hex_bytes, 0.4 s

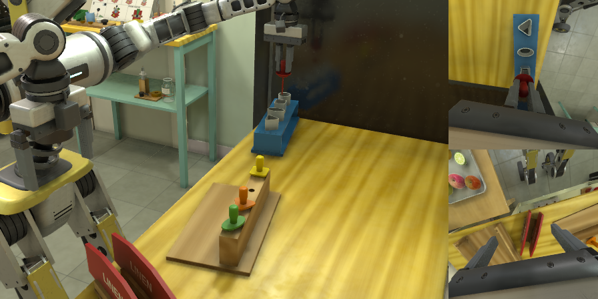R -265 386 711, 0 100 0, 50 0 87, 110. L 169 431 1380, 0 100 -1, -87 1 49, 17. Base. Camera 1497, 0 45 89, 100 0 0

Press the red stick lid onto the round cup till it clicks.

8008008008008008000005288D58827F77FC800EBD800800800
